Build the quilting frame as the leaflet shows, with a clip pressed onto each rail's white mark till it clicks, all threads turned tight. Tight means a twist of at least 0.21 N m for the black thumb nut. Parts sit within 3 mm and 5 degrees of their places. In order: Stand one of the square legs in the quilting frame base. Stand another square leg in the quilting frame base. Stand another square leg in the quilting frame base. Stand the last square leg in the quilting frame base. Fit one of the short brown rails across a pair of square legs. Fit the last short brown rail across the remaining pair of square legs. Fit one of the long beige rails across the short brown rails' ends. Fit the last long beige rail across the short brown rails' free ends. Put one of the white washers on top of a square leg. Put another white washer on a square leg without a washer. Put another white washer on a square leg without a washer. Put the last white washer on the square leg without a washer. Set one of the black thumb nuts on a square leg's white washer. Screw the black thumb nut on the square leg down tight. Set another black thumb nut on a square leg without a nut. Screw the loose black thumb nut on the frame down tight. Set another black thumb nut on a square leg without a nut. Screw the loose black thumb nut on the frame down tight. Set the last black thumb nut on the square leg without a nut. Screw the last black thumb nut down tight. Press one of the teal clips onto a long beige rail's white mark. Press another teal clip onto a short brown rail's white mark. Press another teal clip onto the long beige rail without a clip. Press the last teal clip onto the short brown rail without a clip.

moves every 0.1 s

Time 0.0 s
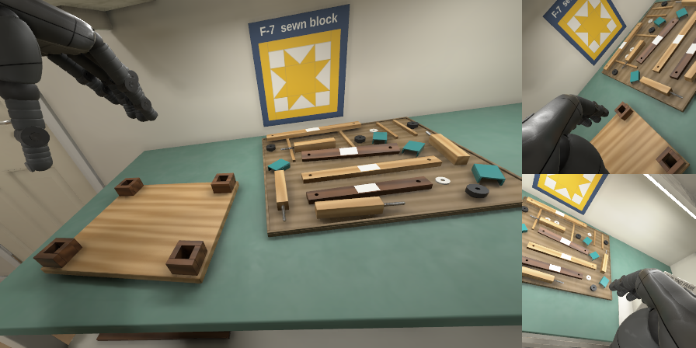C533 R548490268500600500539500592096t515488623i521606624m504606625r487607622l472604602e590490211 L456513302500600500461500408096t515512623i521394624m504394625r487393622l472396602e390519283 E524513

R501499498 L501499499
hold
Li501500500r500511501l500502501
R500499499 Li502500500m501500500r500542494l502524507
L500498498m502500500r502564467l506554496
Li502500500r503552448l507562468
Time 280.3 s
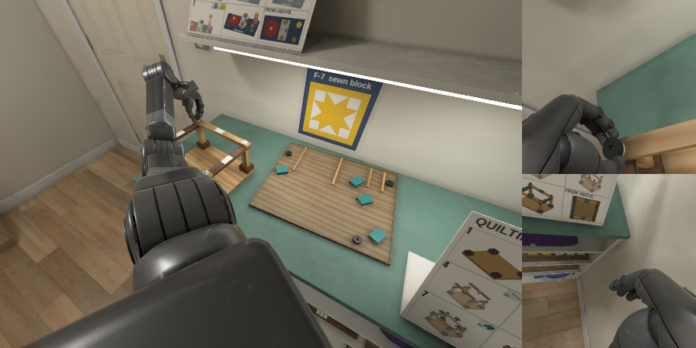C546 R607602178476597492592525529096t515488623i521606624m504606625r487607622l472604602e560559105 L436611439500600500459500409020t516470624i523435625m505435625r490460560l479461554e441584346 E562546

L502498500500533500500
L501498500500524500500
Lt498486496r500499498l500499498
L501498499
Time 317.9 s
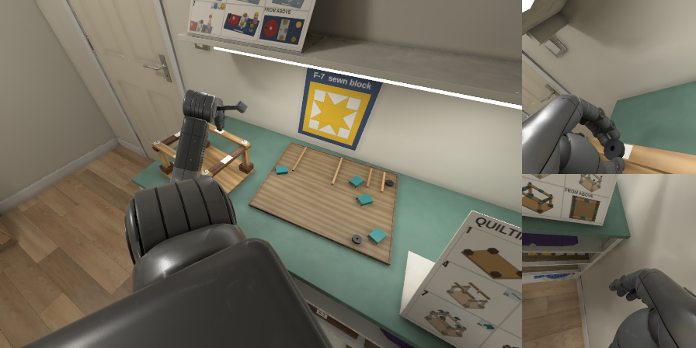C546 R607602178476597493592525529096t515488623i521606624m504606625r487607622l472604602e559559106 L462603412498595530507530405020t515472624i524437626m506436625r490458556l478458551e447617320 E562546

L444495490495488500500
L444496490495488500500
L443497490494489499500e484492497
L444499490493489499500e483490498
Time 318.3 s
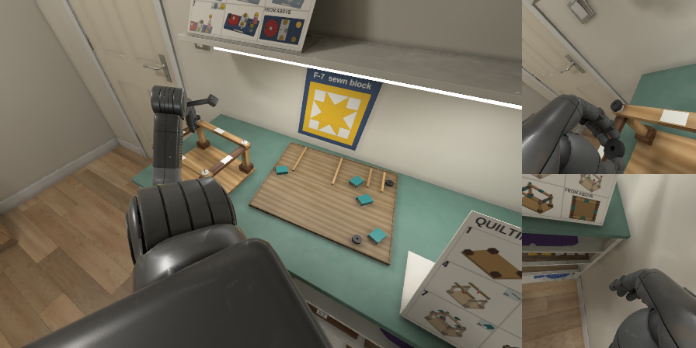C546 R607602178476597493592526529096t515488623i521606624m504606625r487607622l472604602e559559106 L438602407495597522522523405020t515472624i524437626m506436625r490458556l478458551e442615318 E562546

L442501490492490499500
L444503491493490499500
L446505491493491498500
L454508492493493498500
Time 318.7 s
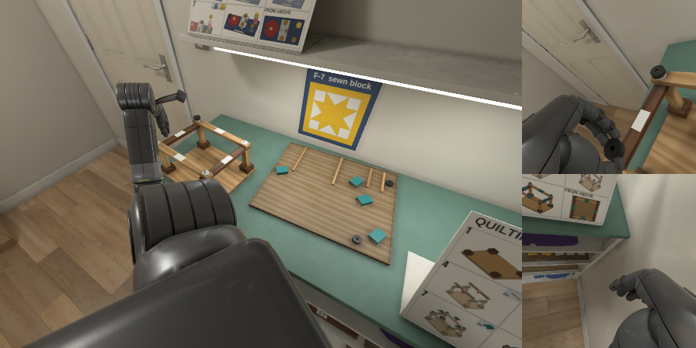C546 R607603178476597493592526529096t515488623i521606624m504606625r487607622l472604602e560559106 L416604403496599512535512407020t515472624i524437626m506436625r490458556l478458551e436611318 E562546

L465511494494495498500
L480510496496497500500
L492505498
hold
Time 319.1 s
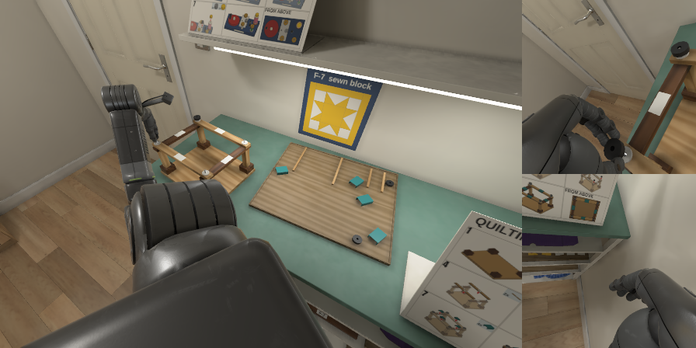C546 R607603178476597492592526529096t515488623i521606624m504606625r487607622l472604602e560559106 L408607402497600507538507408020t515472624i524437626m506436625r490458556l478458551e434609318 E562546

hold
hold
hold
hold
L501501500502499498500
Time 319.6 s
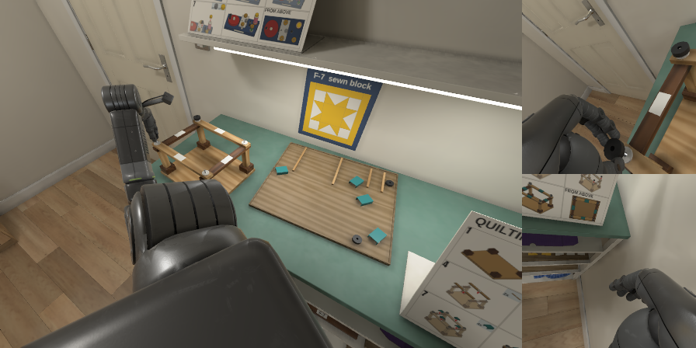C546 R607603178476597492592525529096t515488623i521606624m504606625r487607622l472604602e560559106 L408607402496600507539508408020t515472624i524437626m506436625r490458556l478458551e434609318 E562546

L501503499504499497500
L502505499504500497500
L502505500
L502505500
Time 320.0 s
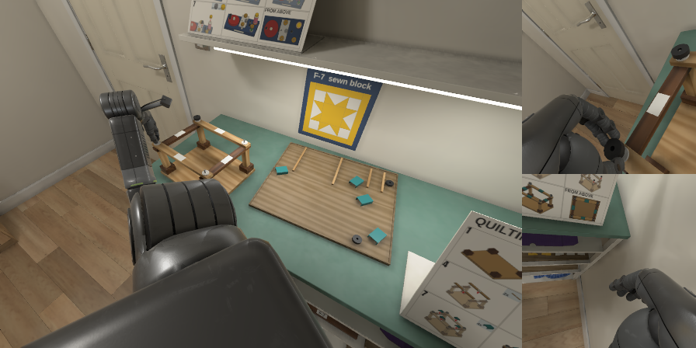C546 R607603179476597493592525529096t515488623i521606624m504606625r487607622l472604602e560559106 L408609402500599511539510409020t515472624i524437626m506436625r490458556l478458551e435612317 E562546

L501504500
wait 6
L502498500
hold
hold
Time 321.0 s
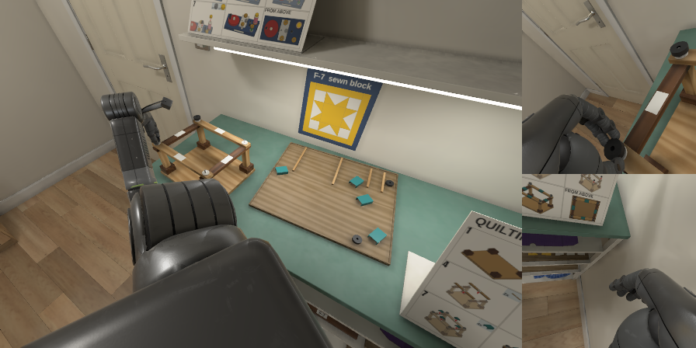C546 R607603178476597492592525529096t515488623i521606624m504606625r487607622l472604602e560559106 L408610401500599511539510409020t515472624i524437626m506436625r490458556l478458551e436612316 E562546

hold
hold
L501499500500503500500
L501500500500517500500
L500499500500533500500
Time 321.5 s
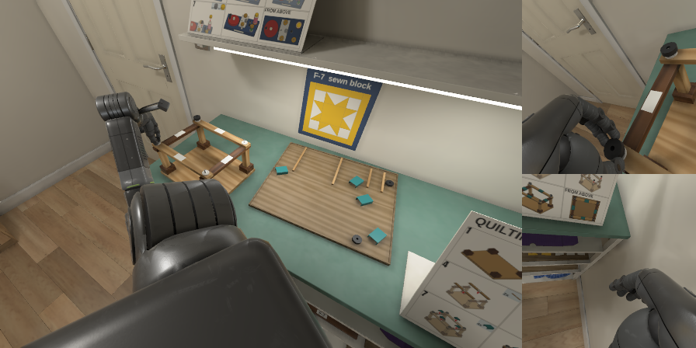C546 R607603178476597492592526529096t515488623i521606624m504606625r487607622l472604602e560559106 L408610401501599511531510405020t515472624i524437626m506436625r490458556l478458551e434612316 E562546

L499499500500542500500
L499499500500545500500
L500499501500545500500
L501499501501545500500
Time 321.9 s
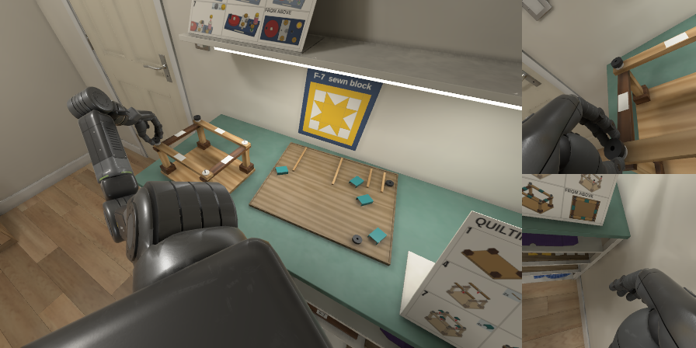C546 R607603179476597493592525529096t515488623i521606624m504606625r487607622l472604602e560559106 L408610402507599507464509407020t515471624i524437626m506437625r490458556l478458551e426603318 E562546

L501499501501545500500
L501499501500544500500
L501499501500542500500
L500499501500539500500
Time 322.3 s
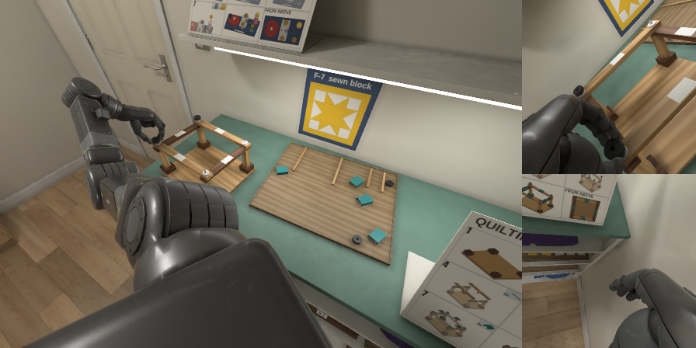C546 R607603179476597493592526529096t515488623i521606624m504606625r487607622l472604602e560559106 L408610402511599502417510444020t515471624i524437626m506437625r490458556l478458551e421586327 E562546

L501499500501528500500
L502499500500514501500
hold
hold
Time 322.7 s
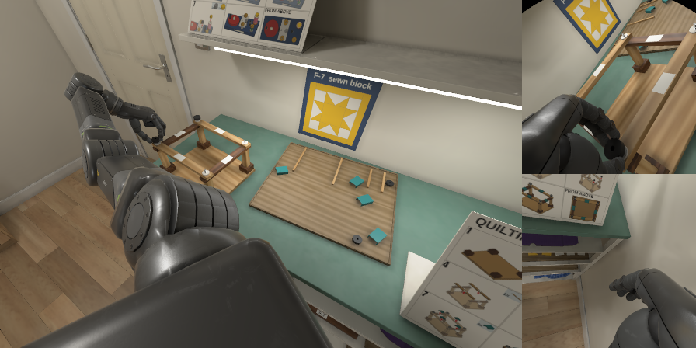C546 R607603178476597492592526529096t515488623i521606624m504606625r487607622l472604602e560559105 L408610402510599500408510461020t516471624i524437626m506437625r490458556l478458551e421576334 E562546

L501499499
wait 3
L502499499
hold
hold
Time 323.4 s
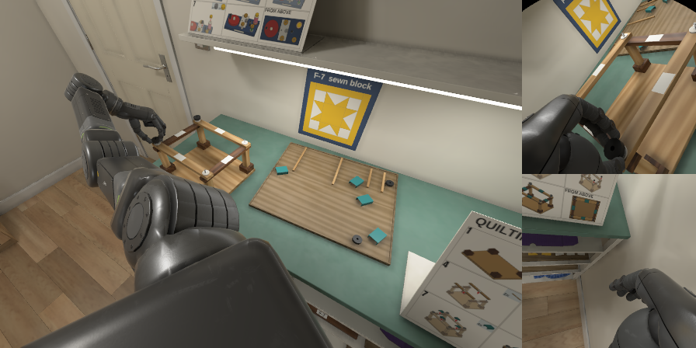C546 R607602178476597492592525529096t515488623i521606624m504606625r487607622l472604602e560559105 L408610402510599500409510461020t515471624i524437626m506437625r490458556l478458551e421576333 E562546

Lt500487497i499509497r500499500
L502499499500499500500t500494499i499505499m500503499
L502499499500496500500t500501500i500499500m500499500r500501500
L501499499500484501500r500501500
L501499499500472502500t500501500i500498500m500498500
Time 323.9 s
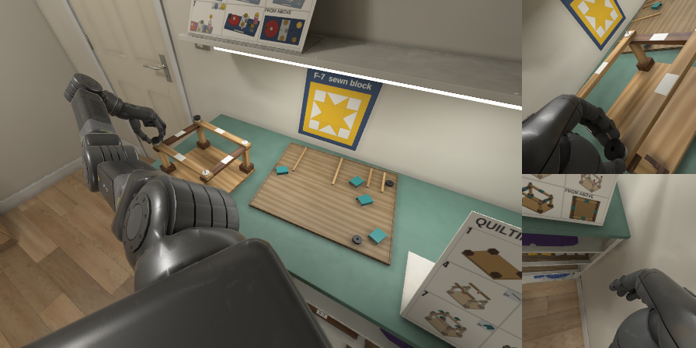C546 R607602178476597492592526529096t515488623i521606624m504606625r487607622l472604602e560559105 L408610402510600501412509453023t515474625i524435626m506435625r490458556l478458551e421580331 E562546

L502499498500463503500t500501500i500498500m500498500
L503499499500455503500t501503500i500496500m500497500
L503499499500448502500t500505499i499493499m500495499r500502502l500501501e515546473
L504499499501443501500t500503500i500495500m500496500r500501506l500502505
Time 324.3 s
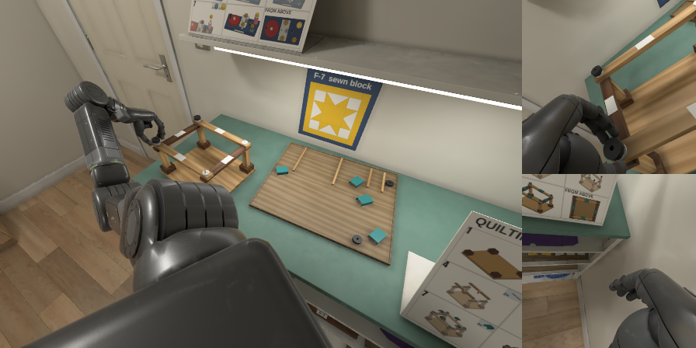C546 R607602179476597492592525529096t515488623i521606624m504606625r487607622l472604602e560559106 L408611402504600504446506416028t515475625i524432626m506433625r490458556l478458551e424599319 E562546

L504498500502443501500t500501500i500498499r500501506l500502504
L503498500501443501500l501501506
L502498501501443500500t500499500r500500502
L502499501500443500500r500500502l501500504
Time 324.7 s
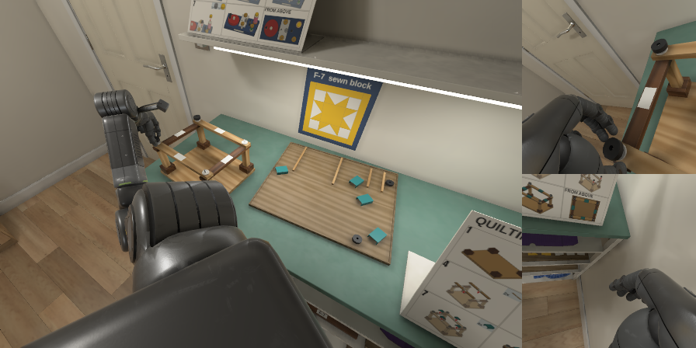C546 R607602179476597492592525529096t515488623i521606624m504606625r487607622l472604602e560559106 L408610401498600507533507406033t515477624i524429625m506429625r490460563l479461557e431610315 E562546

L502499501500442500500r500500502l500500502
L502498501499442500500r500500502
L501498501499444500500r500500502
L501498501499462501500
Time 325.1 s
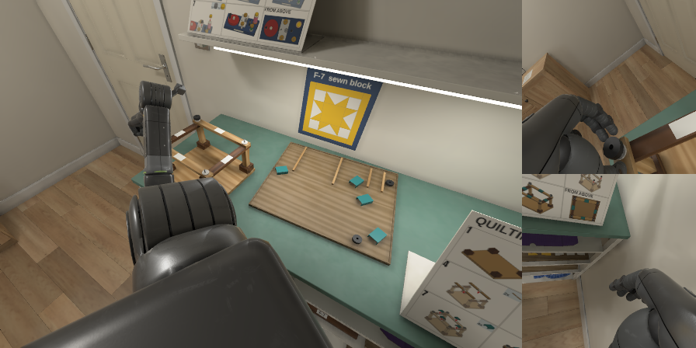C546 R607602178476597492592526529096t515488623i521606624m504606625r487607622l472604602e560559106 L409610401494600504590507457033t515477624i524429625m506429625r490460565l479461559e440609325 E562546

L501499500499483501500
hold
hold
hold
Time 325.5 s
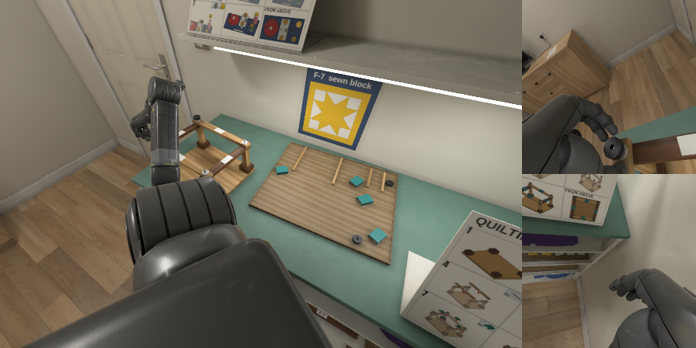C546 R607602178476597492592525529096t515488623i521606624m504606625r487607622l472604602e560559105 L408610401493600503596508471033t515477624i524429625m506429625r490460566l479461559e441608328 E562546

Lt500495500i500504500m500505500
L501499501500502500500
L501500501500504500500t500495500i500504500m500506500
L501500500500508500500t500496500i500504500m500506500
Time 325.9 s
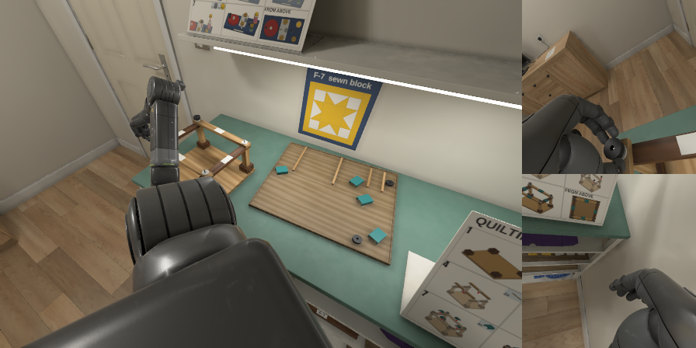C546 R607602178476597492592526529096t515488623i521606624m504606625r487607622l472604602e560559105 L408610402493600503595507470025t515473624i524433625m506433626r490460566l479461559e441608328 E562546

L501500499500526500500t500501500i500504500m500501500
L500500498500545500500i500504500
L499500498500556500500t500493498i499501499m500503498e480507468
L499499498500558500500t500486497i499502499m500507498r500500497l500500498
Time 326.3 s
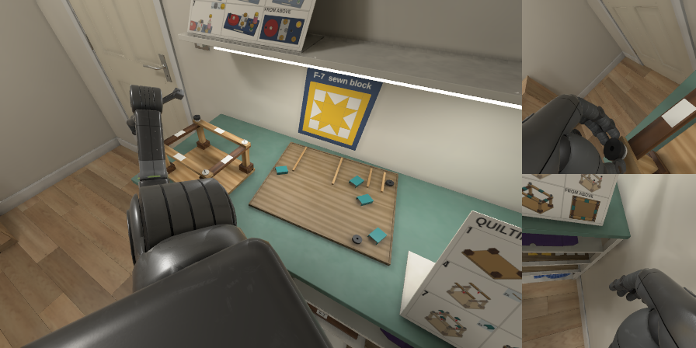C546 R607602178476597492592526529096t515488623i521606624m504606625r487607622l472604602e560559106 L408610401496600505567507426023t516473625i524436625m506435625r490460566l479461559e436611319 E562546

L500498499500559500500t501482495i499505498m500509497
L500498500501559500500i499507498r500500497l501500497
L500498500501558499500i499508498r500500497
L499498500501558499500t499486496r500500497l501499498
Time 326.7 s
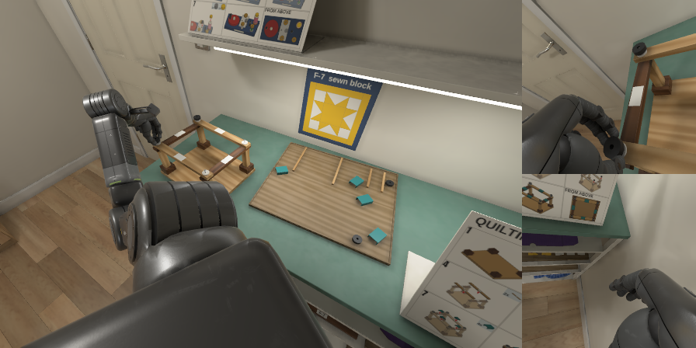C546 R607602179476597493592526529096t515488623i521606624m504606625r487607622l472604602e560559106 L408611401501600506492506401020t516470624i524434625m506435626r490460562l479461556e427606315 E562546

L499498501501559499500m500509496r500500497l500500498
L500498501501558500500
L501498501501553500500r500499497l500500498
L501498501500546500500
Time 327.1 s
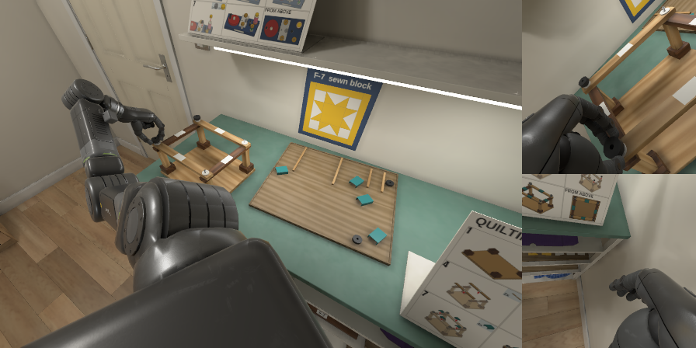C546 R607602178476597492592526529096t515488623i521606624m504606625r487607622l472604602e560559105 L408611401506600504424507436020t516470624i524435625m506436625r490460559l479460554e420589324 E562546

L501497500500537500500
L502497500500522500500i499507498r499499498l500499498
hold
L501498499
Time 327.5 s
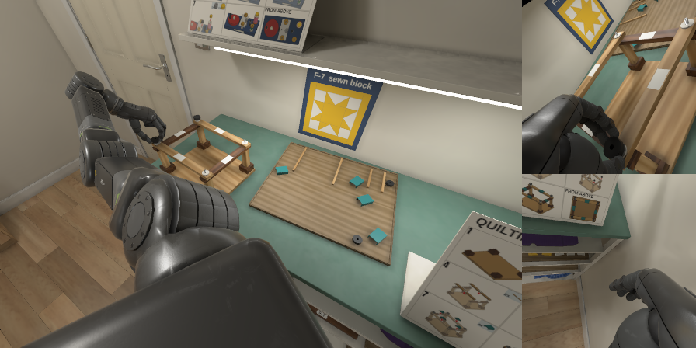C546 R607602178476597492592526529096t515488623i521606624m504606625r487607622l472604602e560559105 L408611401507600502406507466020t516470624i524435625m506435625r490459557l479459552e420576332 E562546

hold
Lt499487496i499506498m499508497r500499499l500499499
L502498499500499500500t500494499i500503500m500504499r500499500
L502498499500498500500t501500500i500499500m501500500r500500501l500500501
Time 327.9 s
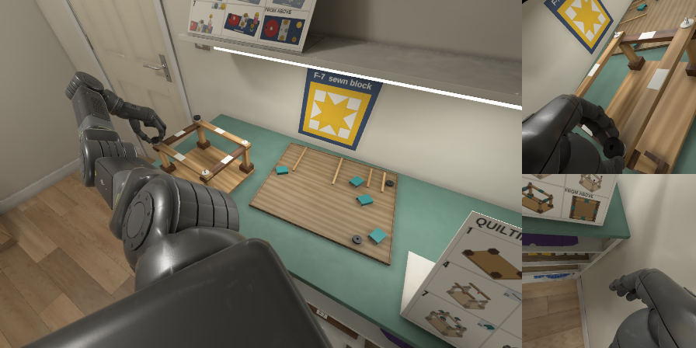C546 R607602178476597492592525529096t515488623i521606624m504606625r487607622l472604602e560559105 L408611401507600502407507465020t516471624i524435625m506435625r490458556l478458551e420576332 E562546

L502498499500487500500t500501500i500499500m501499500r500501501l500501501
L502498499500471500500t500501500i500498500m500498500
L502499499500459500500t500502500i500498500m499498500
L502499499500452500500t500503500i500496500m500496500e509550468
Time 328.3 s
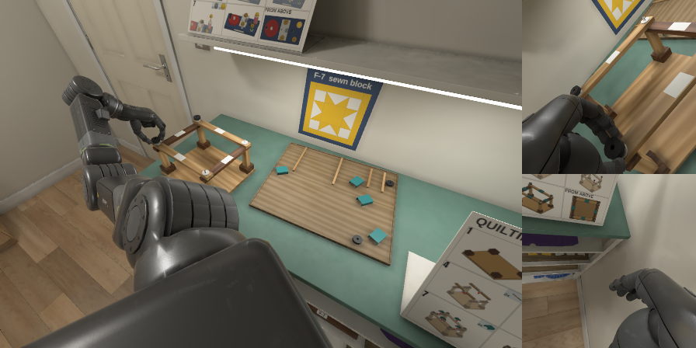C546 R607602178476597492592525529096t515488623i521606624m504606625r487607622l472604602e560559105 L408610401506600504424507436025t516473625i524433625m507433626r490459557l478459552e420588324 E562546

L503499499500447500500t500503500
L503499500501443500500t500503500i500498500r500500502l501500502
L504498500501443500500r500500504
L503498500500442500500t500501500r500501503l501501505e521526492
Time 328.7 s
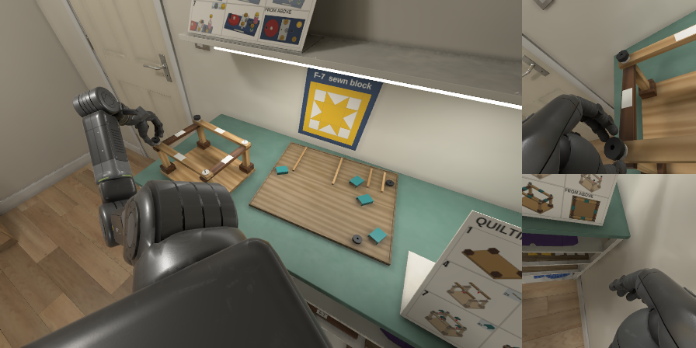C546 R607602179476597492592525529096t515488623i521606624m504606625r487607622l472604602e560559106 L408610401501600507490507401031t516476624i524430625m507430626r490459559l478459553e426605314 E562546

L503498500500443500500r500501506l500501503
L502499501500442500500l500500503
L502499501500442500500m499500499r500500504l500500502
L502498502500441500500r500500502
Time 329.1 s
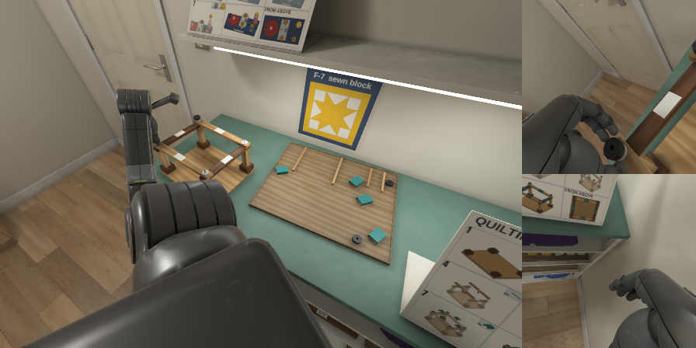C546 R607602179476597492592525529096t515488623i521606624m504606625r487607622l472604602e560559106 L408610401497600507557507418032t515476624i524430625m507430626r490460564l478460557e434610318 E562546

L501499501499446501500l500500501
L501499501499464501500r500500501l500500501
hold
L500499499499497500500
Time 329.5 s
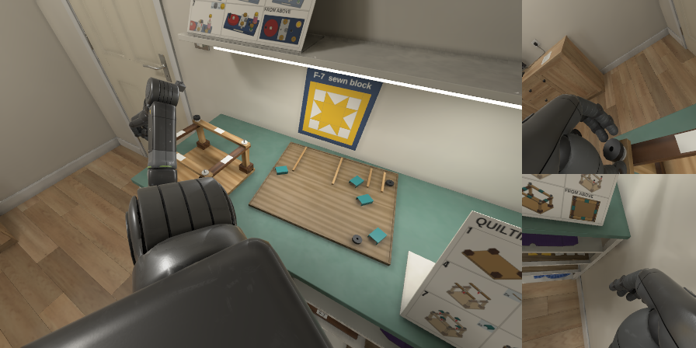C546 R607602178476597492592526529096t515488623i521606624m504606625r487607622l472604602e559559105 L408610402493600504594508466032t515476624i524430625m506430625r490460566l478460559e440608326 E562546

Ll501501501
hold
Lt500495500i499505500m500504500
L502499500499501500500
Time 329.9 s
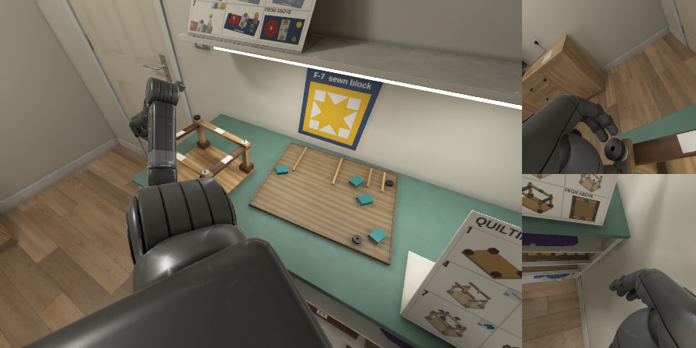C546 R607602178476597493592525529096t515488623i521606624m504606625r487607622l472604602e560559106 L408610401493600503594508466030t516476624i524430625m506430625r490460566l479461560e440608327 E562546

L502499500499503500500t499495500i500505500m500504500
L502499500500504500500t499495500i500505500m500504500
L501500499500516500500t499500500i500500499m500504501e492504487
L501500499500536500500t500498499i500501499m501500500
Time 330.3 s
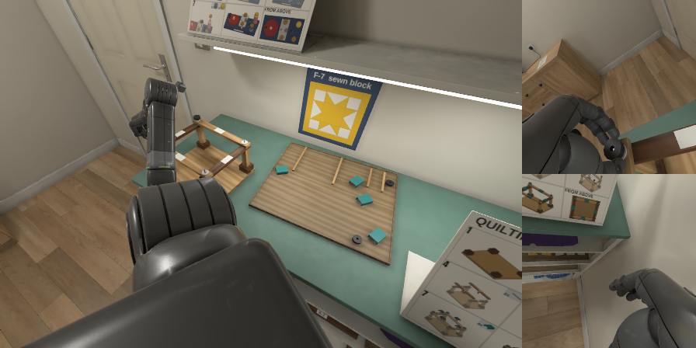C546 R607602178476597492592526529096t515488623i521606624m504606625r487607622l472604602e560559105 L408610401494600503590507457022t515472625i524435626m506435625r490460566l479461560e439608325 E562546

L500500498500552500500t501492498i499503499m500502499r500500499l500500499
L500499498500557500500t501486496i499507499m500503498r500500497l500500497
L500499499501558500500t501484495i499509498m500506497l501500497
L500499500501559499500r500500497
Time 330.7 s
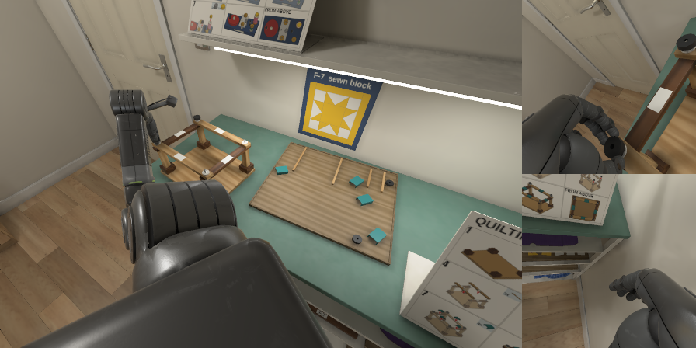C546 R607602178476597493592525529096t515488623i521606624m504606625r487607622l472604602e560559106 L408611401497600506537507407020t516470624i524434625m506435625r490460564l479461557e431610315 E562546

L499499500501559499500i499510498m500507498r500500497l501499498
L499498500500559500500t500486496m500507498l501500498
L499498500500559500500r500500497l500500498
L500498501500559499500i498509497r500500497l500500498
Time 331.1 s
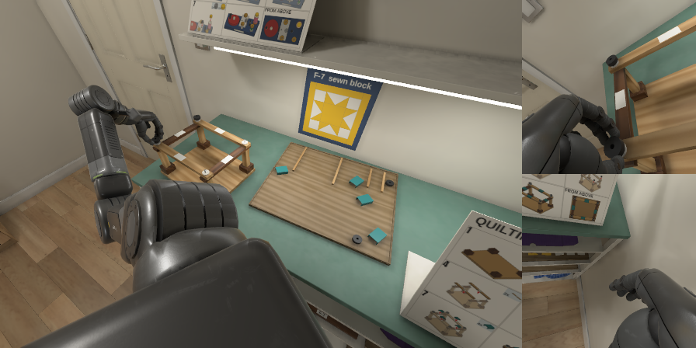C546 R607602179476597493592526529096t515488623i521606624m504606625r487607622l472604602e560559106 L408611401503600506458506410020t516470624i525435626m506435625r490460561l479461555e422599317 E562546

L500498501501555499500
L501498501501547499500r500499497l500499498
L501498500500540500500
L502498500500531501500
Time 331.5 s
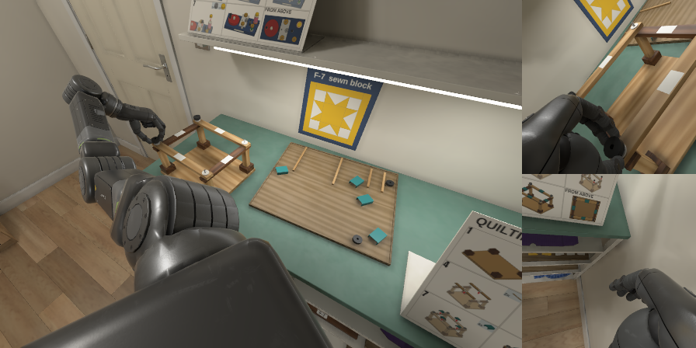C546 R607602178476597492592526529096t515488623i521606624m504606625r487607622l472604602e560559105 L408611401507600503414508450020t515470624i524435625m506435625r490460558l479460553e419580329 E562546

L502498500500518501500r500499499l500499499
hold
L501498499
Lr499499499l500499499
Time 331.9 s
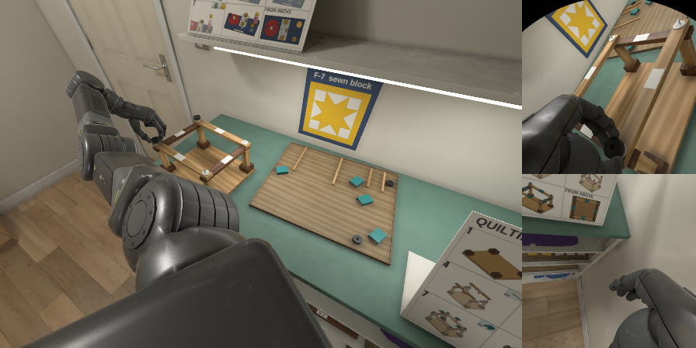C546 R607602178476597492592525529096t515488623i521606624m504606625r487607622l472604602e560559105 L408611401507600502405507471020t515470624i524435625m506435625r490458556l478458551e420573334 E562546

hold
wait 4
L502497499500499500500t501492498i499505499m500504498r500499500
L502497499500496500500t500499500i500501500m500501500r500499500
L502498499499484502500t500501500i500499500m500499500r500501500
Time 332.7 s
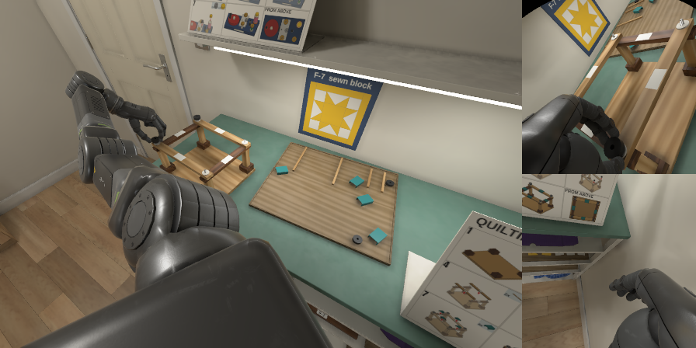C546 R607602178476597492592525529096t515488623i521606624m504606625r487607622l472604602e560559105 L408610401507600502406507466022t515471624i524434626m506435625r490457556l478458551e420574333 E562546

L503498499498471504500t500501500i500498500m500498500r500501500
L503498499498462504500t500502500i500498500m500498500
L503498499498454503500t500502500i500497500m500498500
L502499500498447502500t500503500i500497500m500497500
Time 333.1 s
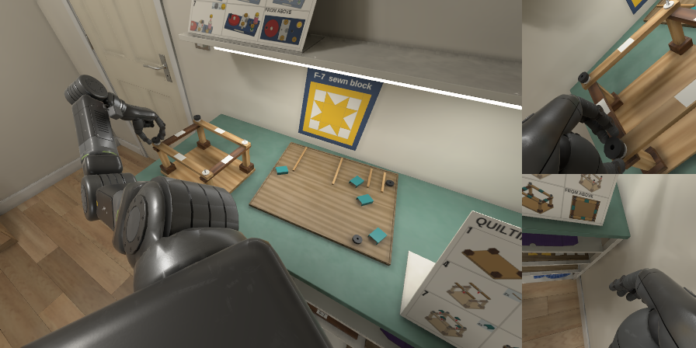C546 R607602178476597492592525529096t515488623i521606624m504606625r487607622l472604602e560559106 L408610401501600500439500421027t515474624i524431626m507432626r490458556l478458551e419590322 E562546

L503499500499443500500e511537476
L503499500500442500500t500502500r500501502l500501501
L502499500501442500500r500501504l501503503
L502498500500443500500t500501500l500501504
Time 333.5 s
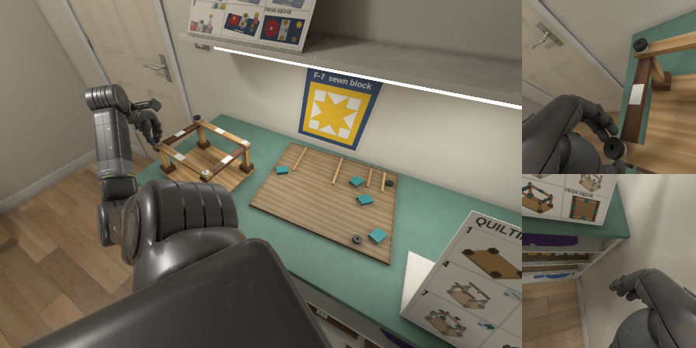C546 R607602179476597492592525529096t515488623i521606624m504606625r487607622l472604602e560559106 L408610401500600501514500401031t515476624i524430626m507430625r490460559l478460553e424603314 E562546

L502498501500443500500r500500506l500501503
L501499501500441500500r500500505l501501506
L501499501500441500500r500500504
L501499501500446500500r500500502
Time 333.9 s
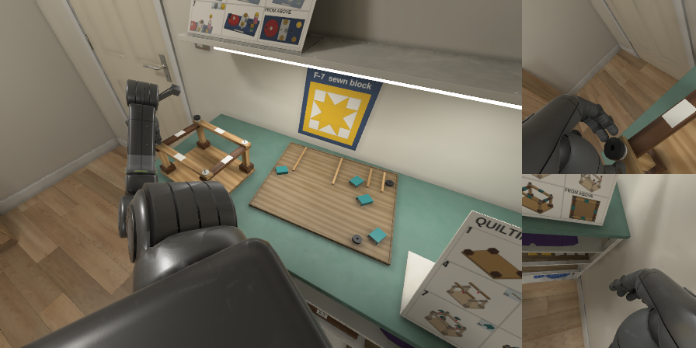C546 R607602179476597492592525529096t515488623i521606624m504606625r487607622l472604602e560559106 L408610402501600502582500442031t514476624i524430626m507430625r490460564l479461559e430606320 E562546

L501498500499464501500r500500502
L501499500499485501500
L500499499499497500500
hold
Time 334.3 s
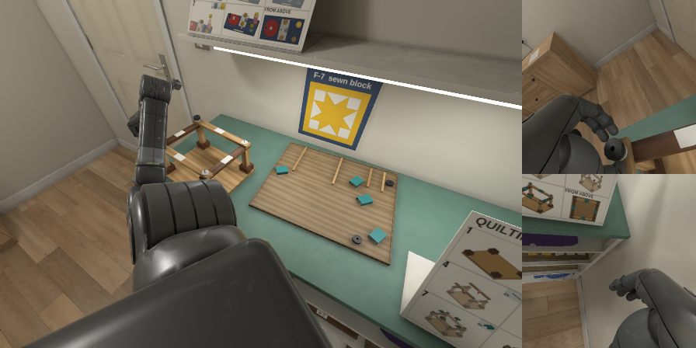C546 R607602178476597492592525529096t515488623i521606624m504606625r487607622l472604602e560559105 L408610401500600501592501462031t514476624i524430626m507430625r490460566l479461559e433604325 E562546

hold
hold
hold
L502500501
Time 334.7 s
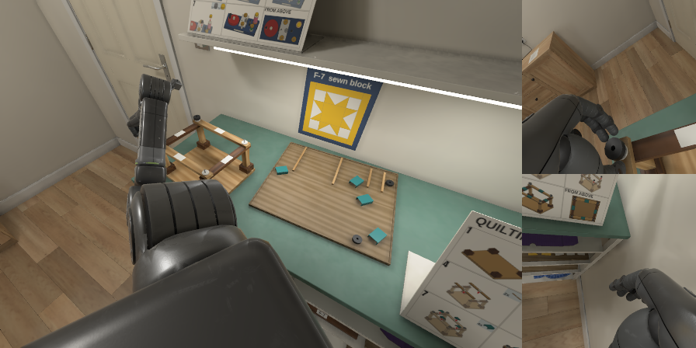C546 R607602178476597492592525529096t515488623i521606624m504606625r487607622l472604602e560559105 L408610401500600501592500461031t514476624i524430626m507430625r490460566l479461559e433604325 E562546

hold
L501500501
hold
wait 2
L502499500t501495500i500506500m500505500
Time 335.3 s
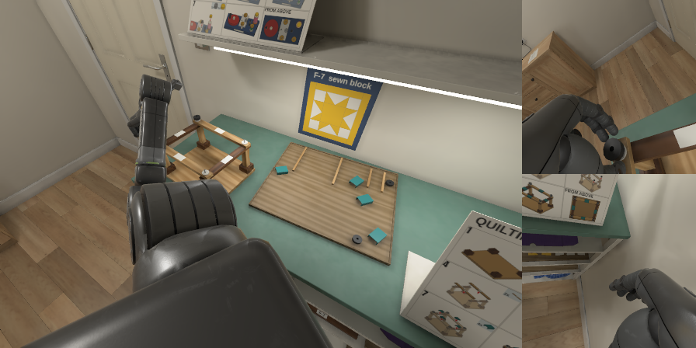C546 R607602178476597492592525529096t515488623i521606624m504606625r487607622l472604602e560559106 L408610402500600501592500461031t514476624i524430626m507430625r490460566l479461559e434604325 E562546

L502499500500502500500
L502499500500504500500i500506500m500505500
L501499499500508500500t500501500i499506500
L501499499500526500500t500498499i499503499m500502499
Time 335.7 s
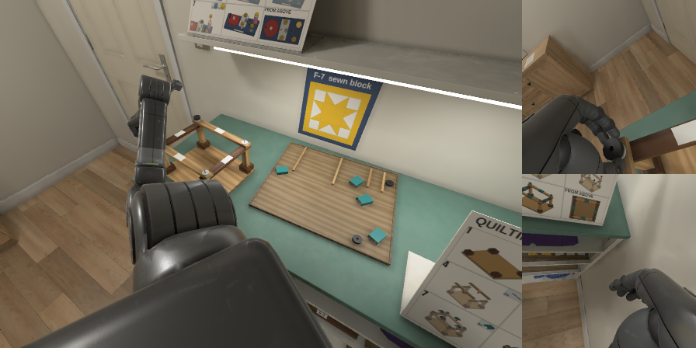C546 R607602178476597492592526529096t515488623i521606624m504606625r487607622l472604602e560559105 L408610402500600501590500456023t515473625i524436626m506434626r490460566l479461559e433604324 E562546

L501499499500545500500t500491498i499504498m500504498r500500499l500500499
L501499499500556500500t501484496i499505498m500506498r500500497l500500497e482502473
L501499499500558500500t501483496i499507498m500506498l501500497
L500499499501558500500m499507498r500500497
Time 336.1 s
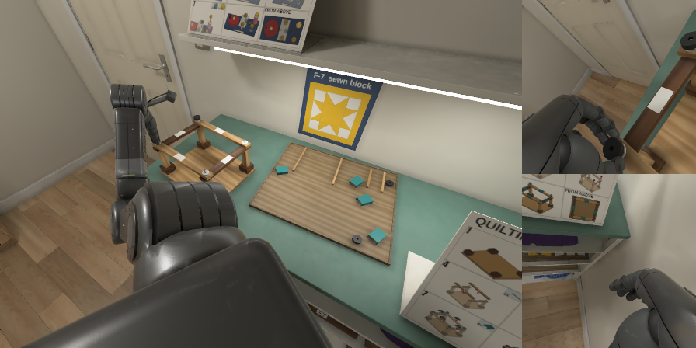C546 R607602178476597493592525529096t515488623i521606624m504606625r487607622l472604602e560559106 L408611401500600500550499413020t516471624i524436625m507435625r490460564l479461558e427605315 E562546

L500499500501559500500t500486496i499509498r500500497l501499497
L500498500501559500500
L500498501500559499500t499486496r500500497
L500499501500558499500r500499497l500500498
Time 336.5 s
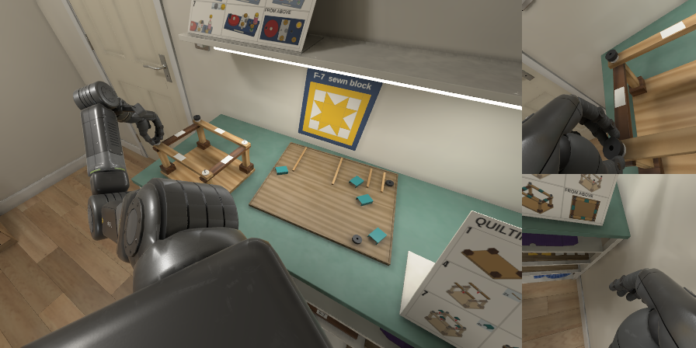C546 R607603179476597493592526529096t515488623i521606624m504606625r487607622l472604602e560559106 L408611401500600500471500404020t516470624i524436626m506435625r490460561l479460554e420596317 E562546

L501499501501557499500
L501498501501553500500
L501498501500547500500r500499498l500499499
L501498501500538500500
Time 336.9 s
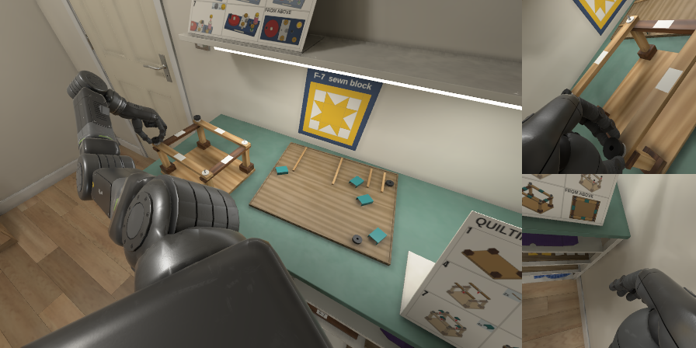C546 R607602179476597493592526529096t515488623i521606624m504606625r487607622l472604602e560559106 L408611402500600500413500450020t516471624i524436626m506435625r490459558l479460553e419579330 E562546

L502498500500522500500
Lt499486496r499499499l500499499
hold
hold
